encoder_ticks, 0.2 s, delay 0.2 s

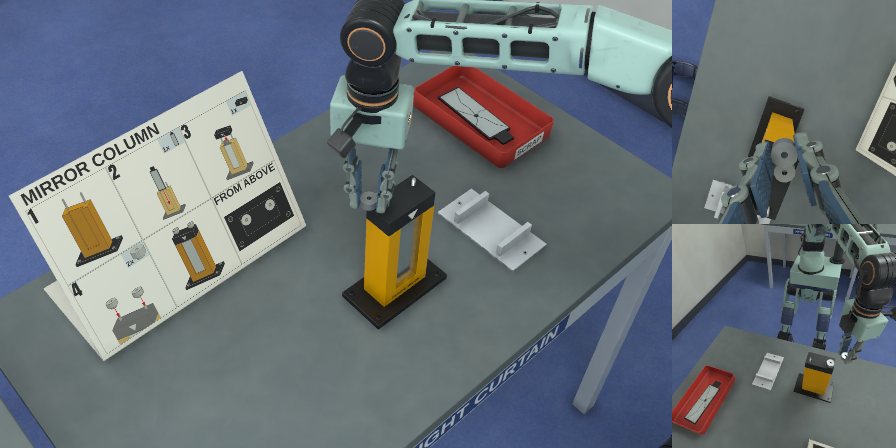R joints -10 50 23 52 -18 82 -94, 631 222 284, 0 -1 -100, 84 54 0, 24. Torso joints 358. Base. Camera 85 799 1128, 48 -45 -75, -69 -73 0
1931,2612,2313,2636,1841,2979,976,24,358,0,0,2048

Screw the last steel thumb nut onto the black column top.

2073,2581,2378,2723,1799,2942,553,0,358,0,0,2048
